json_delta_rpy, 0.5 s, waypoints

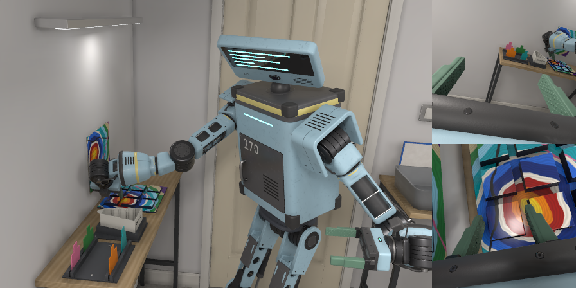R 521 -392 55, -36 -53 -77, -82 57 0, 61. L 230 506 258, 77 -63 -7, -63 -78 5, 110. Base. Camera 919 1077 782, -49 -82 -31, -87 50 5

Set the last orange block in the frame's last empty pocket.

{"right": {"position": {"x": -0.4, "y": 5.4, "z": 7.6}, "rotation": {"roll": -0.5, "pitch": 0.3, "yaw": 0.1}, "grip": 0.72}, "left": {"position": {"x": 0.0, "y": 0.0, "z": -0.2}}, "base": {"forward": 0.0, "left": 0.1, "turn_left": 0.0}}
